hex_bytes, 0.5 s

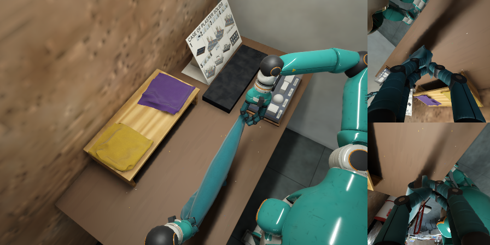R 222 826 496, -17 94 -30, 98 14 -13, 0, tips 0 -1 144, 12 2 147, -12 3 147. L -25 828 119, 20 94 28, -95 25 -18, 0, tips 0 8 146, 12 -8 146, -12 -7 148. Base. Camera 1121, -3 86 51, 100 4 0

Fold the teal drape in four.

9387E9ADC83080E5E8FFF800800800800800800800800800840937AEB7E97CE6B6FFF800800800800800800800800800800800800
